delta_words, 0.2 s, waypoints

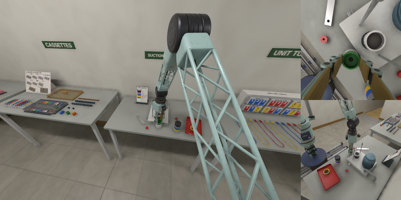R 87 748 695, 0 100 0, 78 0 63, 55. Camera 834, 0 58 81, 100 0 0

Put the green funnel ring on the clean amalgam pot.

R down 5 tipaway 0 close 9
